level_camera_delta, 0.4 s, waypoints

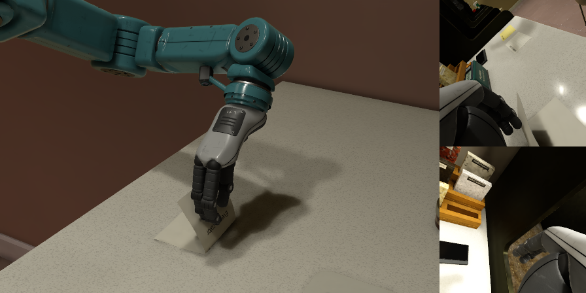R -301 256 276, 0 100 0, 39 0 -92, 96, tips 15 -12 123, 21 106 124, 4 106 125. L 7 419 712, 0 100 -1, 41 1 91, 28, tips 15 -26 124, 21 -68 125, 4 -70 125. Camera 470, 1 42 91, 100 -3 0

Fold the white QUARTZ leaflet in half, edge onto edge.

L500500500500500500488t501496499i500503500m500504500
